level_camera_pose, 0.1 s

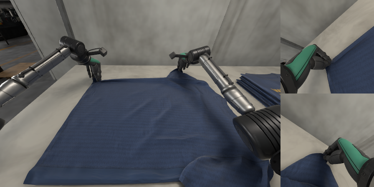R 242 292 631, 4 93 37, 7 -37 93, 0, tips 15 40 125, 22 50 126, 4 47 126, -12 47 122, -27 49 109. L -229 305 528, -1 100 -1, -3 -1 -100, 0, tips 13 -43 125, 22 -51 126, 1 -50 126, -12 -47 122, -27 -49 110. Base. Head 0 18. Camera 331, 0 61 79, 100 0 0
R561573408504593537507463593000t500500500i500500500m500500500r500500500l500500500 L443576382499600499497499400000t500500500i500500500m500500500r500500500l500500500 B500500500 E500500

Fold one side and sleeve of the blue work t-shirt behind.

Rt505539478i496477488m501490493r500501500l499501500 L443576382500600499497499400000t507462479i496524488m504512493
